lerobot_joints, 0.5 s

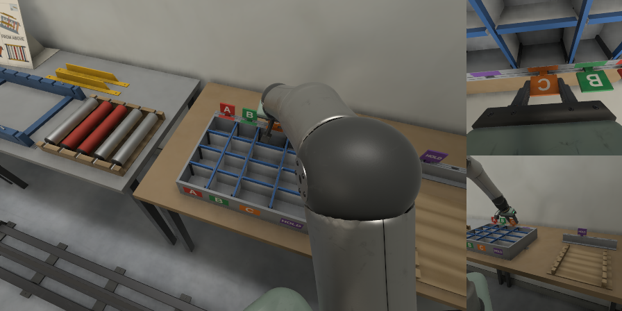R joints -73 38 -13 88 -16 23 40, 390 597 101, 45 36 -82, -62 78 0, 53. Torso joints 439. Base. Camera -28 212 635, 32 50 -80, 84 -54 0
{"j1.pos": -73.4, "j2.pos": 37.9, "j3.pos": -13.4, "j4.pos": 88.4, "j5.pos": -16.5, "j6.pos": 23.5, "j7.pos": 39.9, "grip.pos": 48, "t1.pos": 438.6, "forward.pos": 0.0, "left.pos": 0.0, "turn_left.pos": 0.0}

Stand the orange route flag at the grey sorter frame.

{"j1.pos": -73.2, "j2.pos": 37.1, "j3.pos": -13.1, "j4.pos": 88.1, "j5.pos": -16.4, "j6.pos": 24.5, "j7.pos": 39.5, "grip.pos": 64, "t1.pos": 438.5, "forward.pos": 0.0, "left.pos": 0.0, "turn_left.pos": 0.0}
